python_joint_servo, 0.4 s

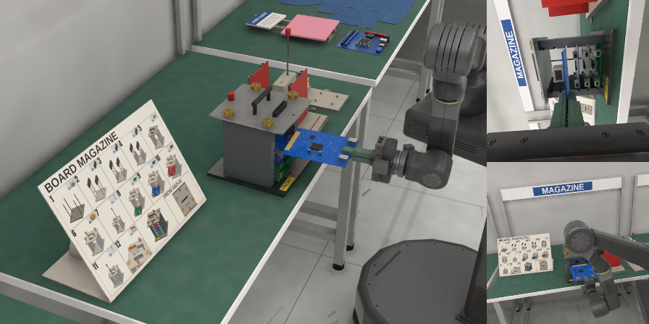R joints -105 75 118 -94 91 103, 180 397 918, 95 32 0, 0 0 -100, 1. Torso joints 537. Base. Camera -606 1736 1906, 54 -63 -55, -76 -65 0
arm.servo_j([-1.831, 1.316, 2.052, -1.632, 1.582, 1.798])
arm.gripper.move(0.001)
torso.move(0.537)
base.move(0.000, 0.000, 0.000)

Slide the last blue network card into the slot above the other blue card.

arm.servo_j([-1.770, 1.322, 2.060, -1.690, 1.604, 1.812])
arm.gripper.move(0.000)
